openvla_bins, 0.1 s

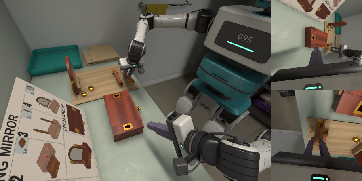R -55 -97 792, -23 36 91, -92 22 -32, 24. L 58 129 459, -52 -1 86, -34 -92 -22, 0. Base. Camera 1367, 6 -71 -70

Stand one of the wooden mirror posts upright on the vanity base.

132 132 108 110 132 124 1 128 128 128 128 128 128 0 128 128 128
